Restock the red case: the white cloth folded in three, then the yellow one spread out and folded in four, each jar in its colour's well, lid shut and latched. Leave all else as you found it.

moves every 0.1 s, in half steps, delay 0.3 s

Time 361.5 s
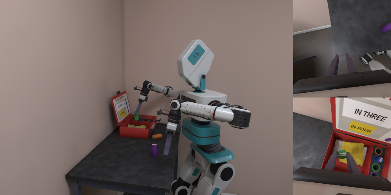C510 R477619697466594503509501600037e556585742 L524625513480598496521508597029e601564475

R545512640502510500500e588508497
R539518628502508500500e568510493
R529530604502506500500e550516492
R521544578
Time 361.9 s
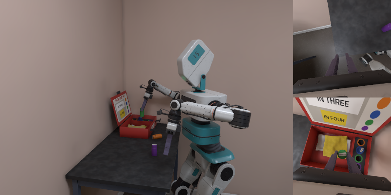C510 R488620728466594505517501599037e576593742 L524625513480598496521509597029e601564475

R512552550
R506552526
R502540510
R500528502e506510496
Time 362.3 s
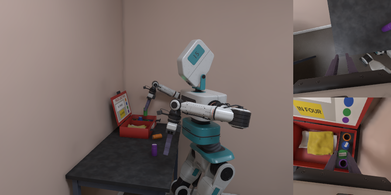C510 R494628748467594506520501598037e585596740 L524625513480598496521509597029e601564475

R500514500
hold
hold
hold
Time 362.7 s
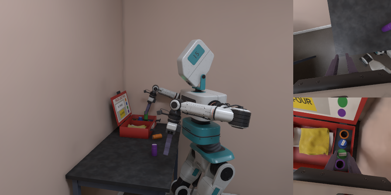C510 R494636750467594507520500598037e587598740 L524625513480598496521509597029e601564475

R500504500
R500508500
R500510498
R500510498
R500510500
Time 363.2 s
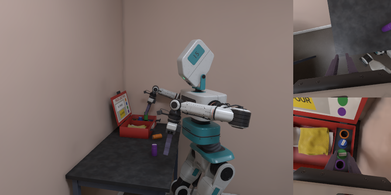C510 R494637750466594507520500598037e588598740 L524625513480598496521509597029e601564475

R500510500
R500512500
R500510498
R500510498
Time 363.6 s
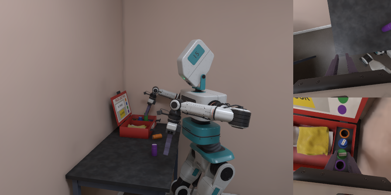C510 R494639750466594507520500598037e588598739 L524625513480598496521509597029e601564475

hold
hold
R500508498
R500518498
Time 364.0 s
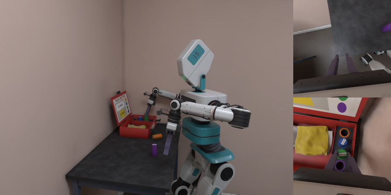C510 R494641750467594507520500598037e589598739 L524625513480598496521509597029e601564476

R500530498
R500536498e506512496
R500532498e504512496
R500522498498500500511e504510496
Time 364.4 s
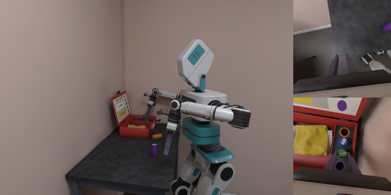C510 R494645750466594507520499598037e590598739 L524625513480598496521509597029e601564475

R500512498e502504498
hold
hold
hold
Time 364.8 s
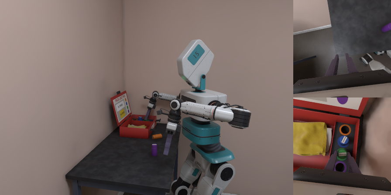C510 R494650750466594507520500598047e590600738 L524625513480598496521509597029e601564476

hold
R500486500
R500470500
R498448492500500500503
R496430480500500500507e480488508
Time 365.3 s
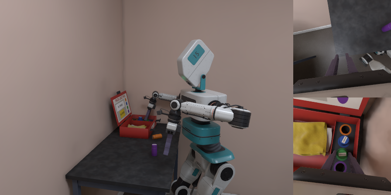C510 R494650750467594506520500598048e590600738 L524625513480598496521509597029e601564475

R496420454500498498500e470486510
R495422424500494496507e462480512
R501444394500486492500e458482510
R509466370498480488500e458474512
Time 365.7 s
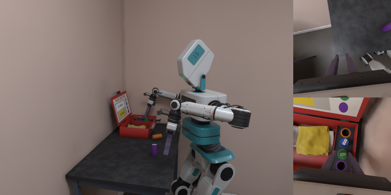C510 R494637747466594507520500598055e586597740 L524625513480598496521509597029e601565476

R517484356496474484500e450466512
R523496348496470482503e434468509
R523498344494470482500e418466505
R523500342494470482500e404458501
